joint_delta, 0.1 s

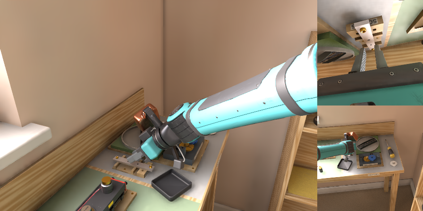R joints 38 0 125 64 29 -87, 640 -330 42, 73 -3 -68, 4 100 0, 22. Camera 338 214 494, 34 -84 -42, -93 -37 -1

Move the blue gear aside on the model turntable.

R537481479447547538500
